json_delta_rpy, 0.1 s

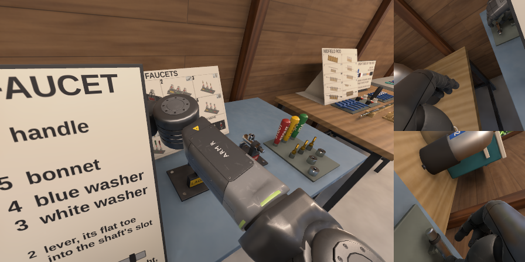R 692 69 51, 49 13 -86, 20 95 26, 12, tips 15 28 125, 15 67 126, 6 43 74, -10 40 66, -21 39 59. L 341 270 236, 0 0 -100, -100 0 0, 96, tips 15 12 123, 21 -106 124, 4 -106 125, -13 -107 122, -28 -104 102. Base. Head -45 29. Camera 130 -62 440, 55 -62 -57, -69 -71 10

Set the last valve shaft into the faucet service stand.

{"right": {"position": {"x": -0.1, "y": 0.2, "z": -5.0}}}
